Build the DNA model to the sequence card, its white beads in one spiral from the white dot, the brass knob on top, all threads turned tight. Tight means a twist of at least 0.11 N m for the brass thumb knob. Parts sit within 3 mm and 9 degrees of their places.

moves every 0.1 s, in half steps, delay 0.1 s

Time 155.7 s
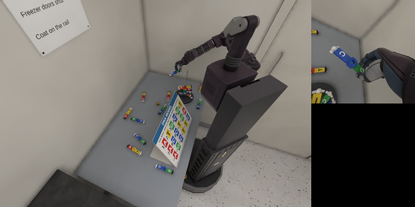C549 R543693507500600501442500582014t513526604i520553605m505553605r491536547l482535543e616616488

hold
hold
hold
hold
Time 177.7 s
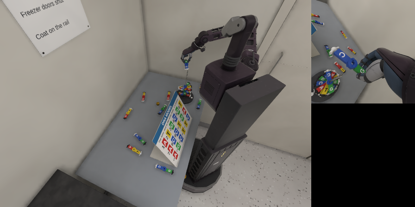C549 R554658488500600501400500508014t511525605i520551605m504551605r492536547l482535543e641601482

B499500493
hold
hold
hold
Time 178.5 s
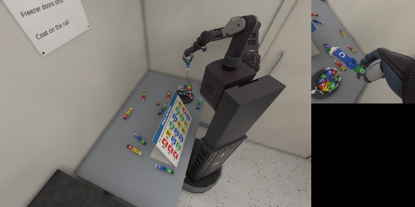C549 R555658488500600501400500509014t511525605i520551605m505551605r492536547l482535543e643601481

R501518498
R504536499
R506546500
R504542501
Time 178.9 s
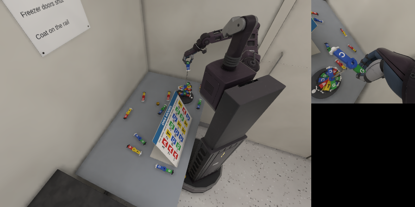C549 R555663488500600500400500509014t511525605i520551605m505551605r492536547l482535543e643603481

R502526499
hold
R499500498
hold
hold
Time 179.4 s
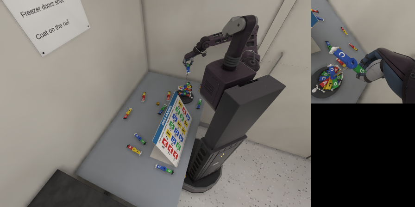C549 R556667488500600501400500509014t511524605i520551605m505551605r492536547l482535543e643606482

R499504498500498500500
R496508499500496500500
R496510499
R497510497
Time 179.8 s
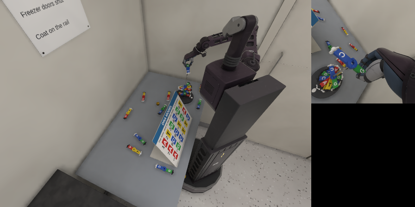C549 R556668489500600501400500507014t511524605i520551605m505551605r492536547l482535543e643607482

R499514496
R499516498
R499518498
R499518498
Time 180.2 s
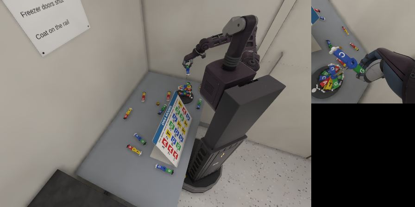C549 R556672489500600500400500507014t511524605i520551605m505551605r492536547l482535543e642609483

R499520498
R499518498e499506502
R499512498e498502501
Rt503520493e500500500
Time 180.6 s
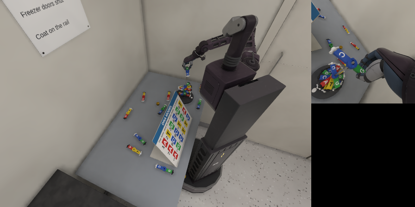C549 R556675489500600500400500507014t511524605i520551605m505551605r492536547l482535543e642610483

hold
hold
hold
R499514498
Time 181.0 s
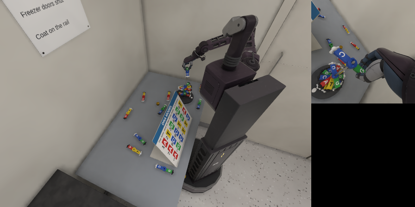C549 R556675489500600500400500507014t512525605i520551605m505550605r492536547l482535543e642610483

R501532498
R501556498
R498572499
R499582498e481544509
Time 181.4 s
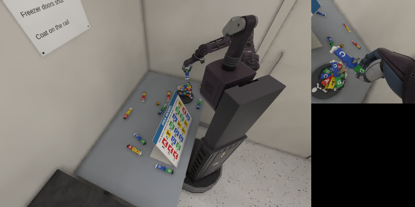C549 R556683489500600500400500507014t513525605i520551605m505550605r492536547l482535543e641613484

R499582498
R499580498
R499580498
R501564498
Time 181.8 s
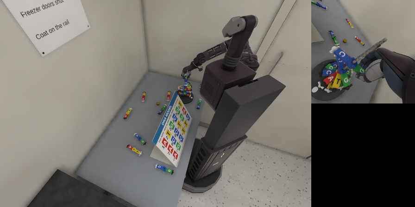C549 R556700488500600500400500507014t513524605i520551605m505550605r492536547l482535543e638623486

R500546500t501520493
R498530499
R499518498
R499510498
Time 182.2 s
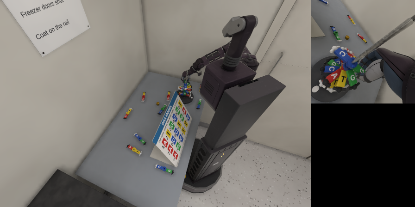C549 R556709489500600500400500507014t513524605i520551605m505550605r492536547l482535543e636630486

hold
hold
hold
Rt500510497i499496499m500494497
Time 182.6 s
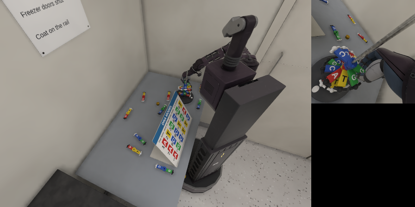C549 R556710489500600500400500507014t513524605i520551605m505550605r492536547l482535543e636631486

Rt501500500i500499500m500499500
Rt500498500i500502500m500502500
Rt500496500i500504500m500504500
Rt500493500i500509500m500510500r500500501l500500501
Rt500495499m500509500r500497503l501498502
Rt500497499i500505500m500506500r500498505l500498504
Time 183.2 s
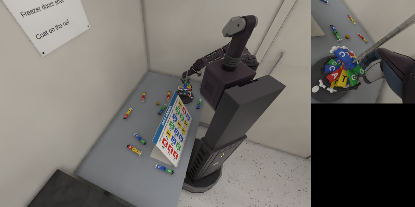C549 R556710489500600500400500507023t513520605i520556605m505555605r492536547l482535543e636631486

Rt500500499r500499503l500499503
Rt500501500r500500502l500500502
Rr500500502l500501503
R498486499
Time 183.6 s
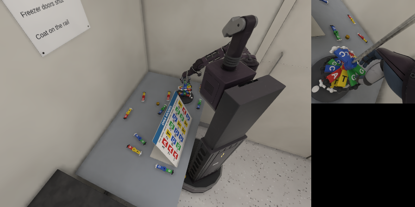C549 R556710489500600500400500507031t513517604i520560605m505561605r492534551l482533547e636631486

R498462499r500500502l500500501
R501440517r500500502l500500501
R505428547
R526446568500504500500r500500502l501499501
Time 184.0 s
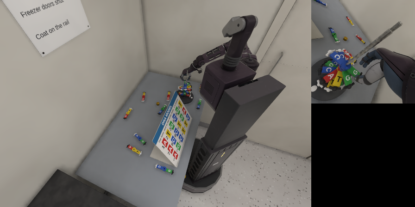C549 R556702491500600501400500507030t513518604i520560605m505561605r492533554l481534549e637626486

R554484570500514500500l501499501e537478488
R581522557500520500500e558508482
R595544545500524500500e569532472
R597556531500524500500e567542470
